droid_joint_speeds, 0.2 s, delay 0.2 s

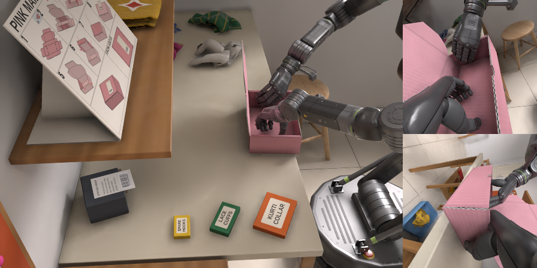R joints 28 40 -55 102 30 -30 -38, 495 -119 826, 69 -8 -72, 16 99 4, 4, tips 13 40 123, 22 58 125, 4 60 124, -13 61 121, -27 61 109. L joints 64 31 -88 81 85 -41 -26, 488 52 824, 0 0 -100, -35 94 0, 50, tips 15 -14 125, 21 -80 126, 4 -80 125, -13 -79 122, -28 -82 109. Torso joints 352. Base. Camera 785 1086 1750, -4 -75 -66, -100 7 -2

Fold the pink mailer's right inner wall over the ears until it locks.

[0.24, 0.05, -0.25, -0.11, 0.36, 0.11, -0.25, 1.00, 0.000, 0.000, 0.000, 0.000, 0.000, 0.000, 0.000, 0.000, 0.000, 0.000, 0.000, 0.000, 0.000, 0.000, 0.000, 0.00, 0.03, -0.01, 0.05, -0.07, 0.02, 0.07, 0.38, 0.000, 0.000, 0.000, 0.000, 0.000, 0.000, 0.000, 0.000, 0.000, 0.000, 0.000, 0.000, -0.003, -0.007, 0.000, 0.000, 0.000, 0.000, 0.00]
